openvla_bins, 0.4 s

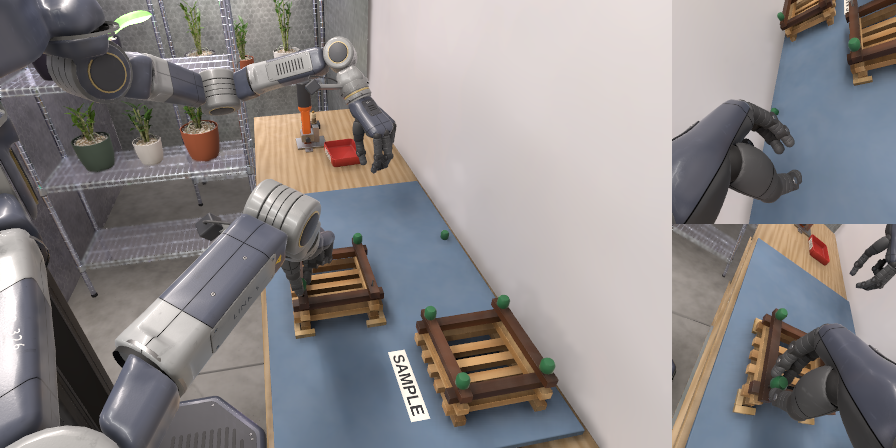R -58 93 677, 3 81 58, 9 -58 81, 10, tips 15 34 125, 23 58 125, 6 59 125, -11 43 56, -22 42 51. L 76 -137 943, 2 81 58, -65 -43 63, 27, tips 15 -26 125, 24 -68 125, 7 -67 125, -10 -40 66, -21 -39 60. Base. Camera 586, -3 -81 -58

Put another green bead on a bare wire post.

128 129 130 128 126 127 0 128 128 128 128 128 128 128 128 128 128 128 128 128 128 128 128 128 128 128 128 128 71 128 128 128 128 128 128 128 128 128 128 128 128 128 128 128 128 128 128
